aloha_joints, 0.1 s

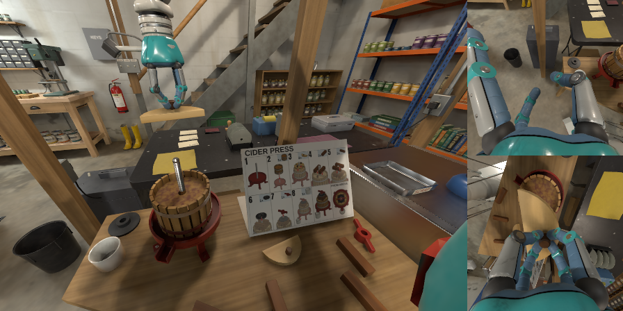R joints 111 35 -119 68 133 -68 94, 550 -160 1152, -4 1 -100, 55 -84 -3, 13, tips 0 -13 123, 13 0 123, 0 13 123, -13 0 123. L joints 14 15 27 124 41 -93 113, 478 370 1129, 76 -28 -59, 14 -81 57, 27, tips 0 20 123, 96 0 109, 0 -21 123, -96 0 109. Torso joints 611. Base. Head -36 30. Camera 149 -53 1230, 70 -51 -50, -59 -81 0
[0.241, 0.257, 0.465, 2.163, 0.710, -1.630, 1.976, 0.22, 0.000, 0.020, 0.123, 0.096, 0.000, 0.109, 0.000, -0.021, 0.123, -0.096, 0.000, 0.109, 1.930, 0.602, -2.083, 1.188, 2.319, -1.183, 1.644, 0.10, 0.000, -0.013, 0.123, 0.013, 0.000, 0.123, 0.000, 0.013, 0.123, -0.013, 0.000, 0.123, 0.611, 0.000, 0.000, 0.000, -0.629, 0.524]

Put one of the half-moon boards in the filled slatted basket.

[0.241, 0.256, 0.465, 2.163, 0.710, -1.629, 1.975, 0.22, 0.000, 0.019, 0.123, 0.096, 0.000, 0.109, 0.000, -0.021, 0.123, -0.096, 0.000, 0.109, 1.866, 0.574, -2.119, 1.171, 2.318, -1.097, 1.790, 0.00, 0.000, -0.003, 0.118, 0.000, -0.002, 0.116, -0.001, -0.001, 0.115, 0.001, -0.002, 0.116, 0.612, 0.000, 0.000, 0.000, -0.627, 0.524]
